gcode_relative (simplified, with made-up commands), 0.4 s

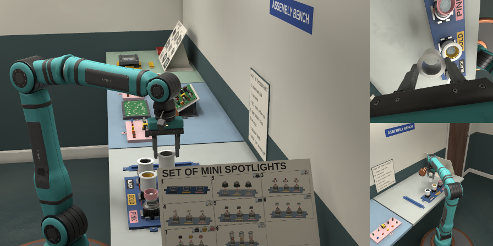R 412 -294 172, 1 1 -100, -100 9 -1, 59. Base. Camera 118 -1952 858, 20 92 -33, 98 -21 -1

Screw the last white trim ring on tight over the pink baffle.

G91 G1 X-48.1 Y-70.4 Z-8.4 A0.1 B0.1 C17.5 S52.5
